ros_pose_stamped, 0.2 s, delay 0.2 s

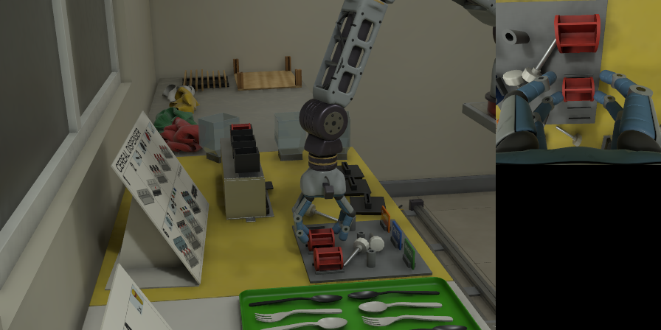R 749 218 56, 1 0 -100, 100 0 1, 64, tips 18 -40 146, 18 40 146, -18 32 147, -18 -32 146. Base. Camera 973 1463 649, -5 -94 -33, -100 7 -4
pose: {position: {x: 0.7490, y: 0.2182, z: 0.0558}, orientation: {x: 0.706, y: 0.708, z: 0.005, w: 0.002}}
gripper: {position: 0.0641}
thumb: {thumb_x: 0.0184, thumb_y: -0.0401, thumb_z: 0.1464}
index: {index_x: 0.0184, index_y: 0.0400, index_z: 0.1464}
middle: {middle_x: -0.0184, middle_y: 0.0323, middle_z: 0.1466}
ring: {ring_x: -0.0184, ring_y: -0.0324, ring_z: 0.1462}
base: {forward: 0.0000, left: 0.0000, turn_left: 0.000}

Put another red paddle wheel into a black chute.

pose: {position: {x: 0.7509, y: 0.2143, z: 0.0931}, orientation: {x: 0.706, y: 0.708, z: 0.005, w: 0.002}}
gripper: {position: 0.0644}
thumb: {thumb_x: 0.0184, thumb_y: -0.0406, thumb_z: 0.1465}
index: {index_x: 0.0184, index_y: 0.0403, index_z: 0.1464}
middle: {middle_x: -0.0184, middle_y: 0.0205, middle_z: 0.1444}
ring: {ring_x: -0.0184, ring_y: -0.0207, ring_z: 0.1440}
base: {forward: 0.0000, left: -0.0002, turn_left: 0.000}
